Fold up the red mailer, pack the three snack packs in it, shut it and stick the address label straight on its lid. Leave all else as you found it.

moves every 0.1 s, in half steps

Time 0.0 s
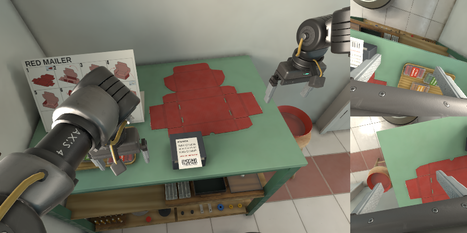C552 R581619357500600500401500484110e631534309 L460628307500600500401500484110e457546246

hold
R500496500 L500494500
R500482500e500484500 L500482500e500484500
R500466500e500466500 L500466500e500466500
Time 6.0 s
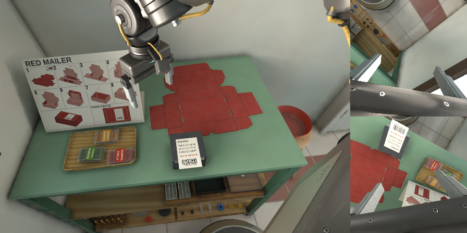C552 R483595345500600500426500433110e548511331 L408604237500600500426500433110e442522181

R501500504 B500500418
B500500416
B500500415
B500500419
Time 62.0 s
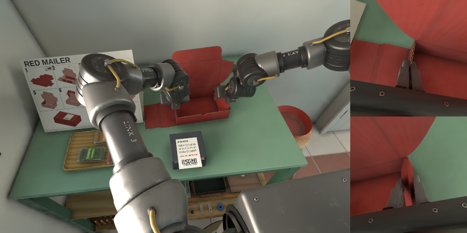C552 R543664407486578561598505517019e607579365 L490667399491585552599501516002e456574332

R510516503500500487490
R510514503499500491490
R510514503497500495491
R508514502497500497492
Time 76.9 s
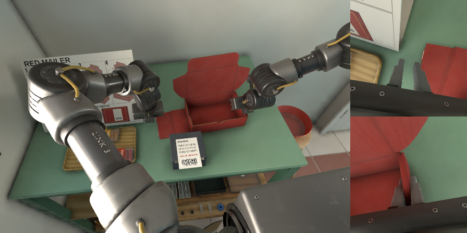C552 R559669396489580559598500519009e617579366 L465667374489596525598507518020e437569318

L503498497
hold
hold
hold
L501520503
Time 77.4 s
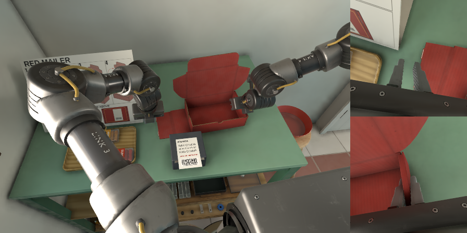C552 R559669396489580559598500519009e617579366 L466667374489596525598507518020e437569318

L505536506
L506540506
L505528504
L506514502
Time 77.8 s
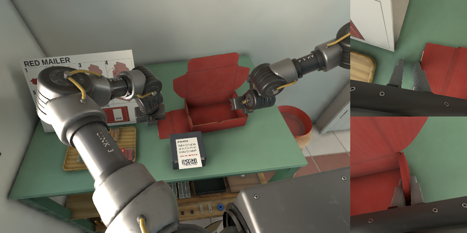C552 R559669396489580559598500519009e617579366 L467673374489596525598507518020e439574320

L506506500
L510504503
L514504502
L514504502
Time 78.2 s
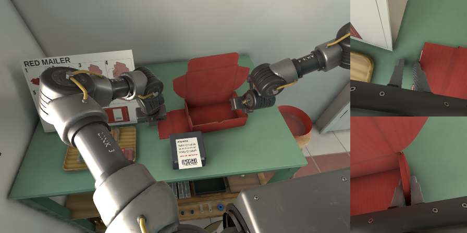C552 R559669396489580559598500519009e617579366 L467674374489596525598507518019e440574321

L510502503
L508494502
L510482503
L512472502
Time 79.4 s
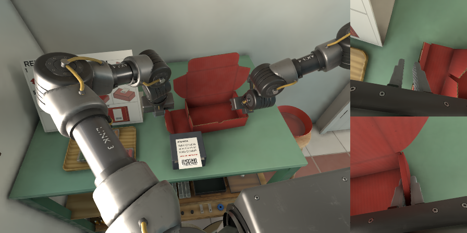C552 R560669396489580559598500518009e617579366 L477659376494596526598501518020e442566321

L484514499502500486500e463512472
L460528494503500482500e448520459
L456534493505500478500e443530453
L460536494504500474500e441542448
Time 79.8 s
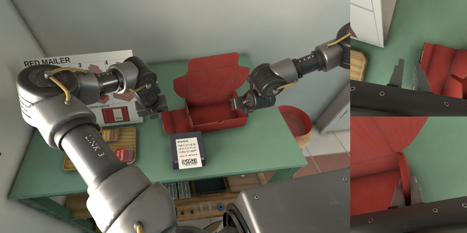C552 R560669396489580559598500518009e617579366 L472664375505596527598490518020e433570315

L465534498506500473500
L469530511516498469500
L471526525523496472500
L479516521518496483500
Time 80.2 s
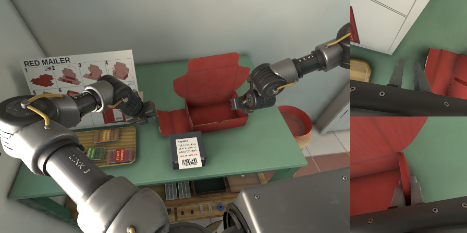C552 R559669396489580559598500519009e617579366 L466670377523590536594469517020e423579304

L493506510509498492500
hold
hold
hold
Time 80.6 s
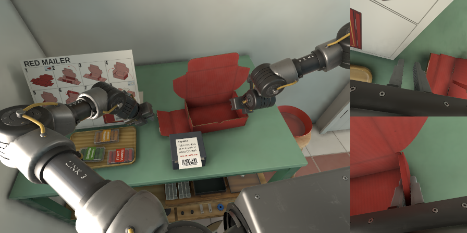C552 R559669396489580559598500519009e617579366 L465670378526588540592466517020e421581301

L512502502505496497503
L526502504513494493520
L528498504516494490500
L520488504516494490524
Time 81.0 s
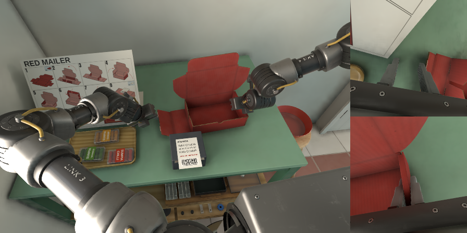C552 R559669396489580559598500519009e617579366 L468671379527585545591462517040e420584299

L524472503516494495500
L532460506515494498500
L539450508514494502500
L543448509514494502500
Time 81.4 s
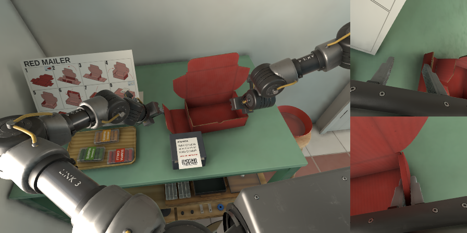C552 R559669396489580559598500519009e617579366 L474663380527579556589458517059e418583297

L550450509513494506500e515476526
L559452512512496510500e529468542
L567460514510496509500
L571472514508496509500
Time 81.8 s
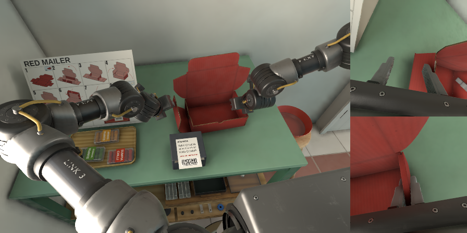C552 R559669396489580559598500519009e618579366 L483654381521575563590461517060e423578304

L575486515506496508500
L577498515503498509500
L571514514
L563526513499500504496e558508556
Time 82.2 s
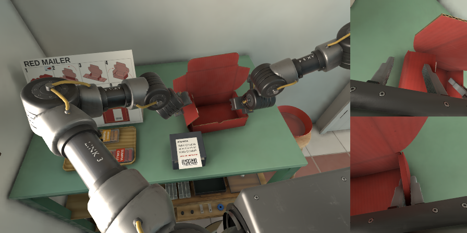C552 R559669396489580559598500519009e617579366 L500652384515573566592465518060e435577317

L550532509e548510542
L536532507499502502492
L524532505499502504500
L514530502498502508495
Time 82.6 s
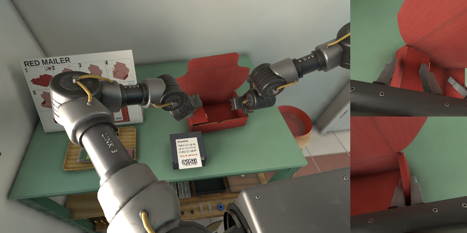C552 R559669396489580559598500519009e617579366 L508658386514574566593466518048e442579323

L506528502496500511500
L500528500495500515493
L496528501495500515500
L498526499496500513490
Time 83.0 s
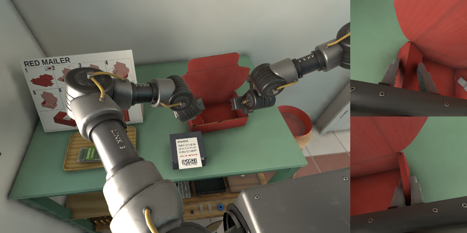C552 R559669396489580559598500519009e617579366 L508662386507576565595475518037e448580328

L494524500495500515500
L496520499495502517493
L490516499494500519500
L490510499494500519490
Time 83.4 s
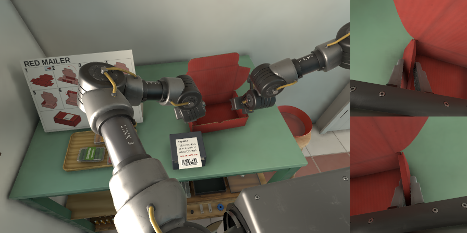C552 R560669396489580559598500518009e617579366 L507665386498578563597488518021e455579331

L488506498495500517490
L490504499495500515492
L492504500496500511492
L493502502498500508493
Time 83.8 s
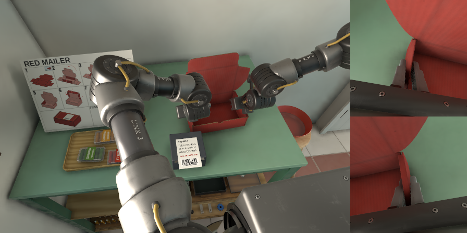C552 R559669396489580559598500518009e617579366 L506666385490579561598498519013e461577334

L495502503499500504494
L496502501499500502494
L496502501499500502494
hold
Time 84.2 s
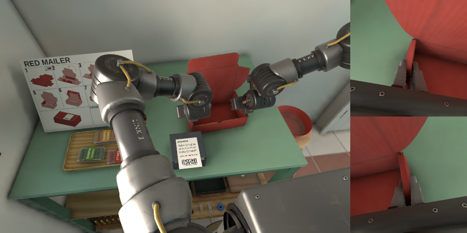C552 R559669396489580559598500519009e617579366 L505666385489579561598499518010e461577335

hold
hold
L497510501499498502506
L499518502
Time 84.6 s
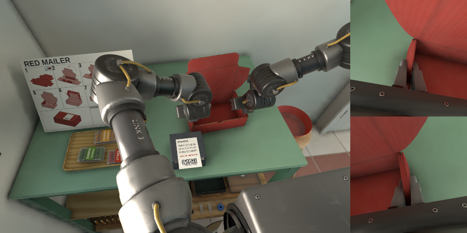C552 R559669396489580559598500519009e617579366 L505666385489579561598500518009e461577335

L499526502498500506500
L497534501497500510500
L497540501496500513500e537518516
L497542501494498513500e542516519
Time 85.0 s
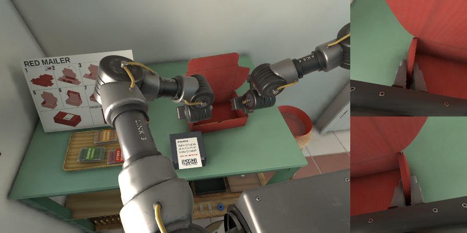C552 R559669396489580559598500519009e617580366 L505667385486577562598503518010e464579336

L497544501494498513500
L497546501495498511506
L497550501496498511500
L497550503497498510506
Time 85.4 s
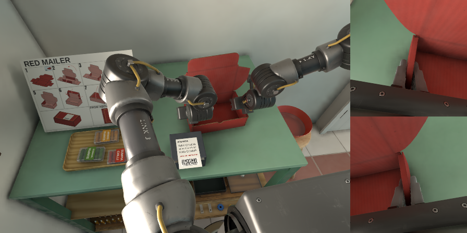C552 R559669396489580559598500518009e617580366 L505669385484579560598507518012e466579337

L497548503
L497544503501496509506
hold
hold
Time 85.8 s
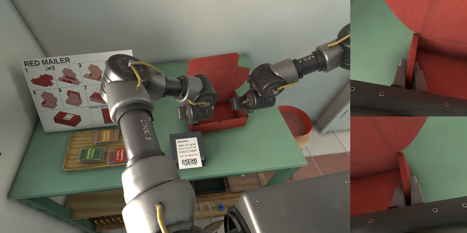C552 R559669395489580559598500518009e617580366 L505670385483580558598508517012e466579337

hold
R501514504506498494506 L496540505506496508510
R503522505507498485500e461508496 L494540505506496508503
R505530506507498483500e457514497 L496536507510496507497
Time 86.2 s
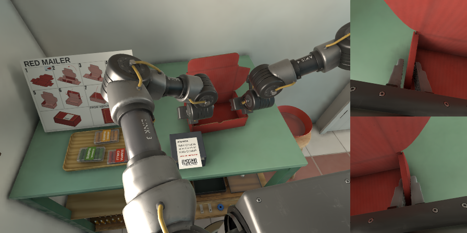C552 R560670395492580559598496519015e615579366 L505671384483582555598509517022e467579337

R503534505508500488500e463518493
R501534504
R500532506 L497532510513498506496
hold
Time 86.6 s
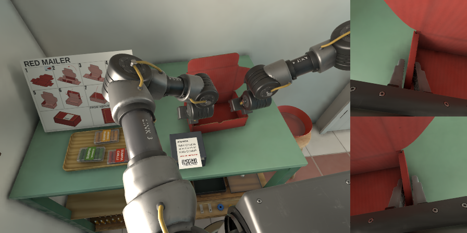C552 R560670395495581558598492520015e612579365 L505671384482582554598510517019e468579337

L497532510515496505500
hold
hold
hold
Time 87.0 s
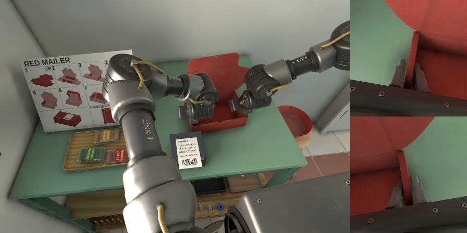C552 R560671395496582557598491520015e612579365 L505671384482582554598510516015e467579337

hold
hold
R500516508511502505505 L497514510517496499505
R498504508512502510515 L497498510517496493515
R500490508511502512500 L497484510518496491500
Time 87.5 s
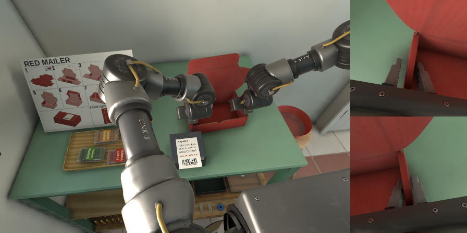C552 R560670395493581558598495519023e614579366 L505670384485582556598506518030e465579336

R498476508511500512518 L500472508515498492504
R496464505508500509500 L503462505513500493500
R496456501505500506500 L504456501508500494500
R498448499501498504500 L500450500503500497500
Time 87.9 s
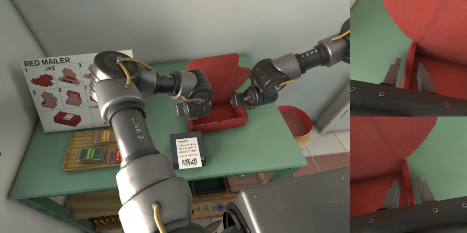C552 R559663396489579560598500519034e617575366 L505662385489579560598500518034e461575334

R504440501499494504506 L489446496496500499540
R515426500492476506500 L461448484484500497540
R528412496484456510500e640442489 L432454470472500496540e431448453
R537404495478438516500 L405470454464500493540e412460439
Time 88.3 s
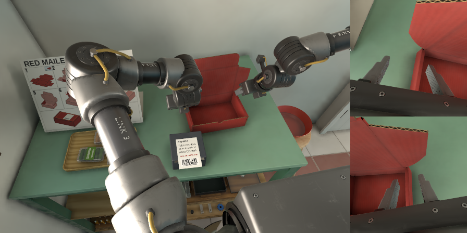C552 R562650396477582553594504533040e632565365 L498653383490584553598500518076e453566329

R540404492473426519500 L396484438461502492534e408476432
R542408492468426522500 L391498426463502493500e406490425
R538412493466436523500 L393504421468504494500e418496426
R530428497460460521500 L395510413472504496500
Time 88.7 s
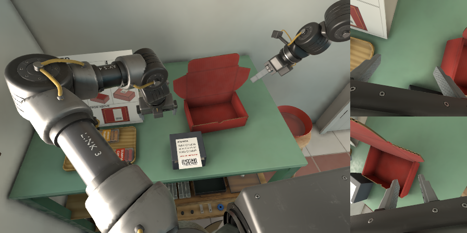C552 R571629394447583514564529571040e661560357 L474652367495596529599500516110e435562314

R518444502453486517500 L396512409474504496500
R506460508442518511500 L399512408474504496500
R496474513435540507500 L399512408474506496500
R489482515432550502500 L400510410476506497500e451504422
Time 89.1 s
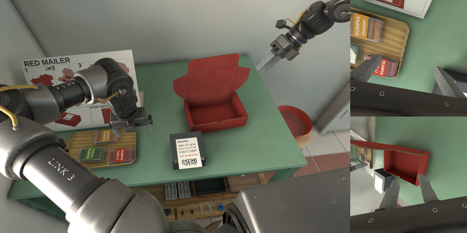C552 R572622396441580492568555549040e661561358 L457653350498599514599500513110e421564297

R489484515433552500500 L407508417478504497500
R488480517433554500500 L426506433482504498500
R488482517433556500500 L450506453485502500500
R486482519432556502500 L476502476
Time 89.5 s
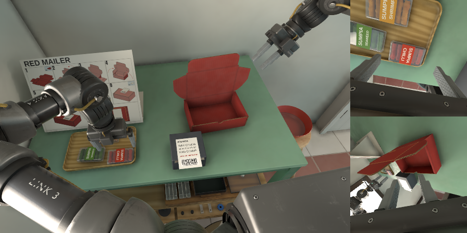C552 R569618399434571478575565485040e654565361 L441655336500600501599499511110e414565286

R487482521432554502500
R487480521430554501500 L500500500
R487480521433554500500
R487480521433554500500
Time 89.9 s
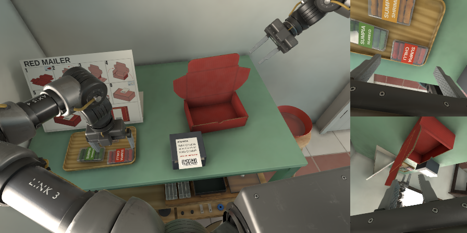C552 R567614404424559474558545432040e650571363 L440655336500600500599500511110e414565285

R487480521433554500500
R487480523433554500500
R488482524437550501500
R490484518449540501500
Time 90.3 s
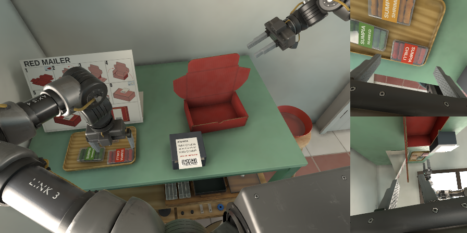C552 R564610408415548479528507404040e650579364 L440655336500600500599500511110e414565285

R494490513466528502500
R496494505483514501500
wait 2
R500500500
hold
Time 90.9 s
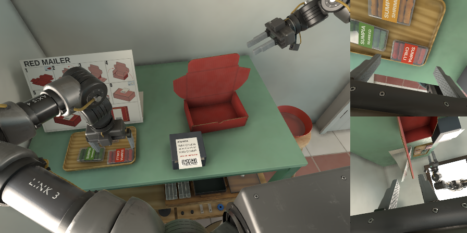C552 R564609409413545481519496402040e650582364 L440655336500600500599500511110e414565285

L500512500500500500497
L500534500
L500556500500500500497
L500568500
